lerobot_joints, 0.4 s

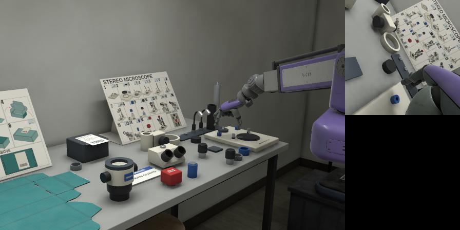R joints 38 75 84 33 -45 -72, 602 -341 83, 9 -20 -97, 97 22 4, 85, tips 15 -3 122, 24 98 121, 6 97 123, -9 32 79, -18 32 70. Torso joints 700. Base. Camera -48 1162 530, 51 -82 -24, -85 -53 3
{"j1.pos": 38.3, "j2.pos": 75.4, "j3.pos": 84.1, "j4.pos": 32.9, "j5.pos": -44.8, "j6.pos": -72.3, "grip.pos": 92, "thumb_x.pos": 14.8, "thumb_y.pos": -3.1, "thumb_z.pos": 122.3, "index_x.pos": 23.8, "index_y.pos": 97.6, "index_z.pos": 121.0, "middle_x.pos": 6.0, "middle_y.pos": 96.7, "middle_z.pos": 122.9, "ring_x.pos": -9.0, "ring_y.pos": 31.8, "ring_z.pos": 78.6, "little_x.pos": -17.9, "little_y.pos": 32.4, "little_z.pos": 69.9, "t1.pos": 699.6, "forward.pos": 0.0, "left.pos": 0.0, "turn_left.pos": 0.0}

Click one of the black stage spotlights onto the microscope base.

{"j1.pos": 25.1, "j2.pos": 72.8, "j3.pos": 103.7, "j4.pos": -13.4, "j5.pos": -23.5, "j6.pos": -29.0, "grip.pos": 57, "thumb_x.pos": 14.9, "thumb_y.pos": 13.5, "thumb_z.pos": 122.2, "index_x.pos": 23.8, "index_y.pos": 80.8, "index_z.pos": 123.4, "middle_x.pos": 6.0, "middle_y.pos": 78.7, "middle_z.pos": 122.9, "ring_x.pos": -9.0, "ring_y.pos": 31.6, "ring_z.pos": 77.9, "little_x.pos": -17.7, "little_y.pos": 32.8, "little_z.pos": 70.4, "t1.pos": 699.6, "forward.pos": 0.0, "left.pos": 0.0, "turn_left.pos": 0.0}
